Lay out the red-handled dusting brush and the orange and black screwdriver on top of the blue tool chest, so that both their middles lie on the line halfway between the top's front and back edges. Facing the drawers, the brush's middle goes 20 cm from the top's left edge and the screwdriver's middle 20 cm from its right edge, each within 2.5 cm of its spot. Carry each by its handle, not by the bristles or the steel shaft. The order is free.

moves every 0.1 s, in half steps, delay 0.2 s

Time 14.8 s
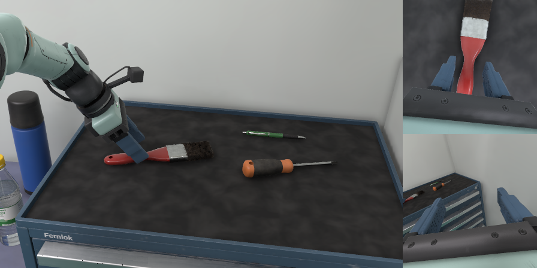C531 R506592296565507576576501435094e409552222 L472628449550585519521509403050e430550369

L473404431500500500540
L472412420500500500515
L475426421
L479442428
L484462448
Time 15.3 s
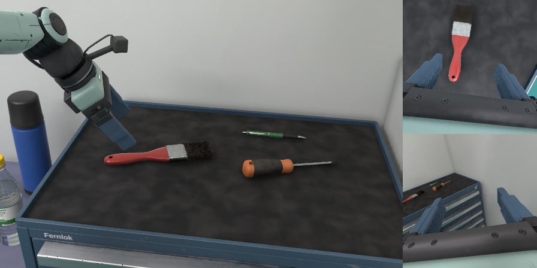C531 R506592296565507576576501435094e409552222 L467610436550584519522509403094e416546354

L490480469
L496492487
hold
hold
hold
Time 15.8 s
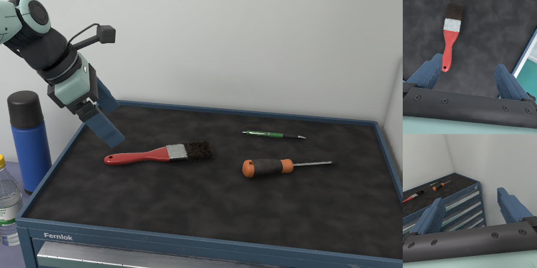C531 R506592296565507576576501435094e409552222 L465605429550585519521509403094e412546347

hold
hold
hold
hold
hold
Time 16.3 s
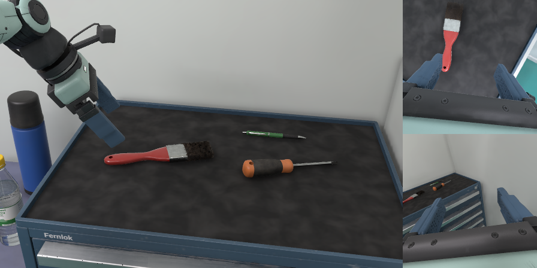C531 R506592296565507576576501435094e409552222 L465605429550585519521509403094e412546347

hold
hold
hold
hold
hold
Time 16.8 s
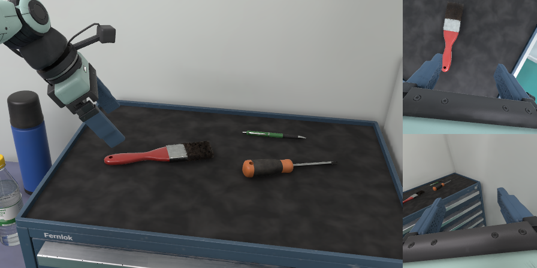C531 R506592296565507576576501435094e409552222 L465605429550585519521509403094e412546347

done
